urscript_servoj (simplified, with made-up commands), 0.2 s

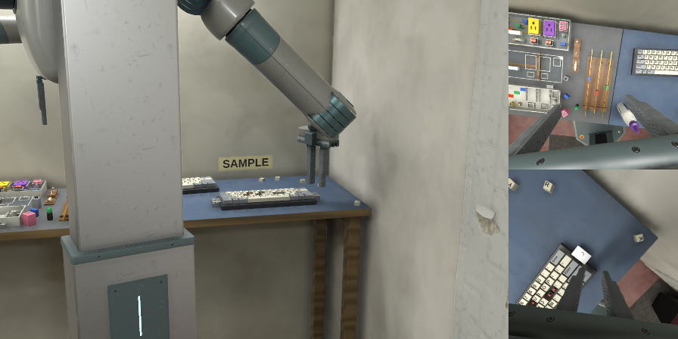R joints -24 41 36 93 47 -93 50, 268 -697 872, 0 0 -100, -96 -27 -1, 33. L joints 77 14 -87 96 77 -91 81, 568 -18 1073, 0 0 -100, 0 -100 0, 128. Torso joints 915. Base. Camera -1197 268 1334, 87 -44 -24, -45 -89 0
right: servoj([-0.4178, 0.7110, 0.6346, 1.6204, 0.8118, -1.6267, 0.8704])
right: rq_move(188)
left: servoj([1.3372, 0.2453, -1.5162, 1.6711, 1.3446, -1.5895, 1.4187])
left: rq_move(0)
set_torso([0.915])
set_base([0.000, 0.000, 0.0000])

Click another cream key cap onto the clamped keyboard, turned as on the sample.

right: servoj([-0.3908, 0.6618, 0.7399, 1.5647, 0.6614, -1.6397, 1.1964])
set_base([0.000, 0.000, 0.0002])
